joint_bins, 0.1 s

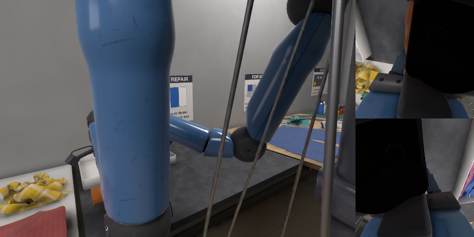R joints -44 16 95 -2 -108 -46, 414 90 64, 6 0 -100, 100 -1 6, 48. L joints -2 -3 118 0 -112 -89, 415 206 64, 5 0 -100, -100 1 -5, 46. Torso joints 687. Base. Camera -148 290 388, 84 -51 -20, -52 -85 -4

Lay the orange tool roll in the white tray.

131 130 129 127 126 125 123 125 133 127 128 127 130 124 128 128 128 128
